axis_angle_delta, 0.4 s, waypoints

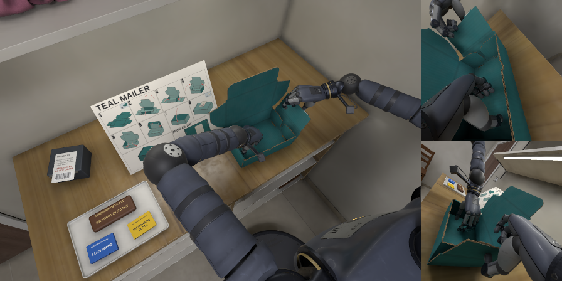R 551 -187 121, 17 48 -86, 27 82 51, 31, tips 16 15 107, 16 78 107, 6 44 74, -10 41 66, -21 39 60. L 514 -12 18, 5 1 -100, -36 93 0, 52, tips 15 -14 124, 21 -80 125, 4 -81 125, -12 -81 121, -28 -83 109. Base. Camera 146 311 870, 47 -19 -86, -39 -92 -1

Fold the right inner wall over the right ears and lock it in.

right position: -0.2 6.7 0.2; rotation: 0.98 -0.19 -0.07 4.2; gripper: 2.8; thumb: 0.1 0.2 -0.2; index: 0.0 0.0 0.0; middle: 0.0 0.0 0.1; ring: 0.0 0.0 -0.1; little: 0.0 0.0 0.0
left position: 0.0 0.2 -0.9; rotation: -0.40 -0.54 0.74 0.8; gripper: 5.0; thumb: 0.2 -0.4 0.0; index: 0.1 -0.2 0.0; middle: 0.0 0.0 0.0; little: 0.0 0.0 0.0
base: 0.0 0.0 0.0
